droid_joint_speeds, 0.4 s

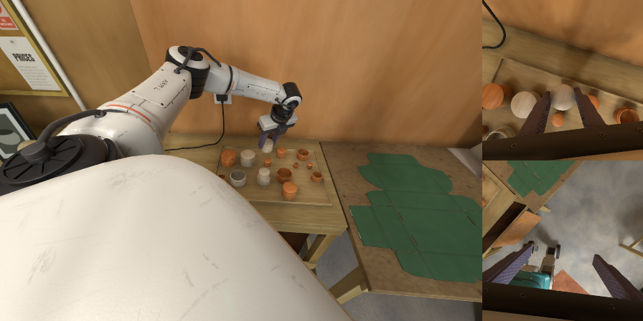R joints 156 33 -124 86 -39 103 -137, 390 -206 1276, 0 0 -100, 0 -100 0, 128. L joints 93 54 -116 69 -101 70 -80, 543 527 859, 7 34 -94, 98 -18 1, 48. Torso joints 384. Base. Head 57 44. Camera 115 69 1357, 39 60 -69, 84 -55 0

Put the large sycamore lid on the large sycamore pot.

[0.00, 0.00, 0.00, 0.01, 0.00, -0.01, 0.00, 0.00, 0.38, 0.32, -0.03, 1.02, -0.13, 0.41, 0.57, 0.70, 0.004, 0.000, 0.000, 0.000, 0.00, 0.00]
